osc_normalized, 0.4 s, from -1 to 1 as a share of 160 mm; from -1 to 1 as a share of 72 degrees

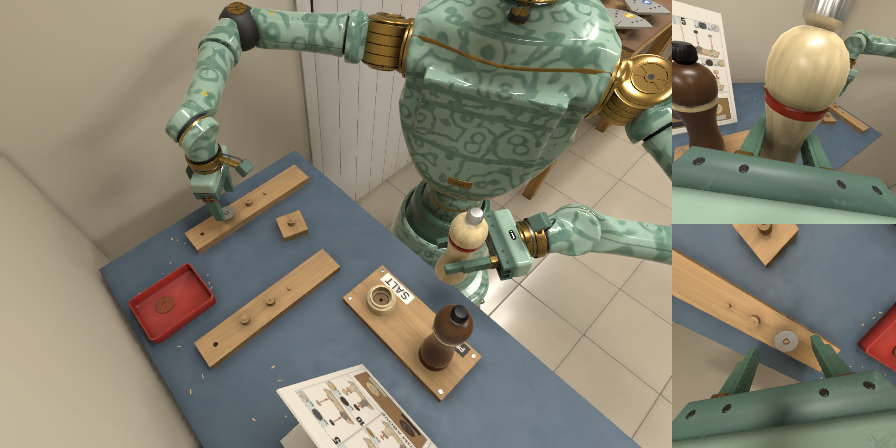R 468 -476 929, 0 1 -100, 95 31 0, 72. L 479 11 1016, 47 -86 -21, -88 -48 -1, 41. Base. Camera 863 -25 1605, -52 -24 -82, -38 92 -2

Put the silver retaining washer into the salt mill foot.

[0.023, -0.023, -0.143, 0.000, 0.000, 0.000, 0.09, 0.000, 0.000, 0.000, 0.000, 0.000, 0.000, 0.43, 0.000, 0.000, 0.000]
